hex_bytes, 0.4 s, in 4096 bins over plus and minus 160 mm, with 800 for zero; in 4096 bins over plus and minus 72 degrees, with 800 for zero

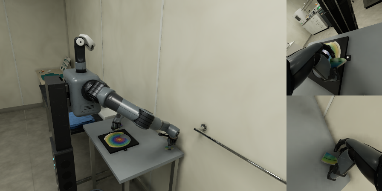R 237 835 1201, 0 100 0, 25 0 97, 31, tips 17 14 108, 27 78 110, 6 44 75, -13 41 66. L -192 812 1390, -1 100 0, 31 0 95, 19, tips 17 -22 108, 26 -69 109, 6 -45 63, -14 -43 56. Base. Camera 854, 1 34 94, 100 -4 0

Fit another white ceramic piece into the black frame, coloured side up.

800800800800800800AD480080080080080080080080080080080080063574680A7FD8073B8F68800800800800800800800800800800800800800800800
